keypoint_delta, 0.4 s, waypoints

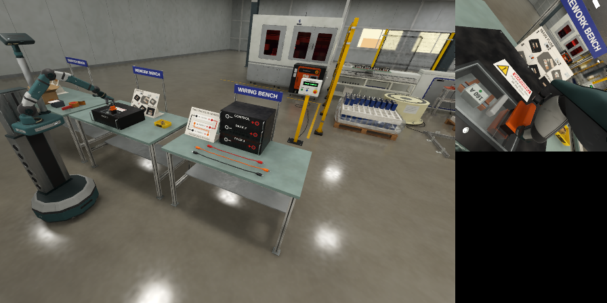R -1202 800 2079, 15 99 -8, 46 0 89, 30, tips 15 16 124, 15 77 125, 6 45 63. Base. Camera 1804, 3 53 85, 100 -6 0

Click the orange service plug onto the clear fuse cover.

R500506499507500514493500487t501518497i502482497m500500500 B500500500
